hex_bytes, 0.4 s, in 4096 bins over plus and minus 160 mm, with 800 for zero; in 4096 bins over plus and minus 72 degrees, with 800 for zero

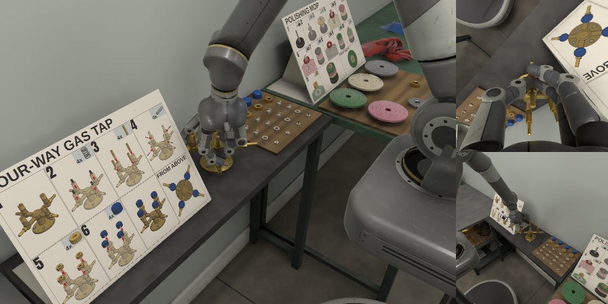R -25 627 817, -9 99 13, -99 -7 -13, 0, tips 0 -11 175, 30 0 174, 0 10 178, -30 95 176. Base. Camera 727, 0 61 79, 100 0 0

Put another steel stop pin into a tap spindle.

7E58097FD800800800FFF8008008008008008008008008008007F1802800800800
